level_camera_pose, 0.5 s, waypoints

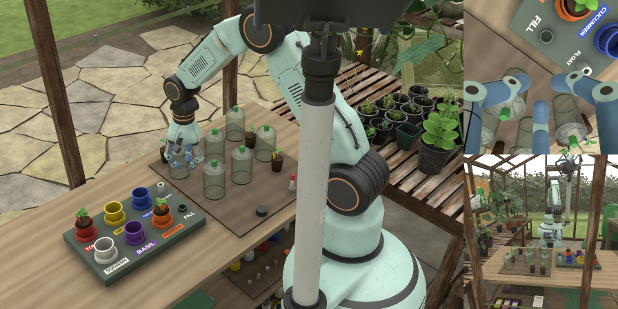R -124 882 1119, -1 100 -1, -78 0 62, 26, tips 0 -21 146, 17 10 145, -19 11 145. Base. Camera 1076, 1 60 80, 100 -1 0
R469720530499600499422500562026t500500500i500500500m500500500 B500500500

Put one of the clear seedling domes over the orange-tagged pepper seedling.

R500721565500600499418500557028t500498501i502501502m500501502
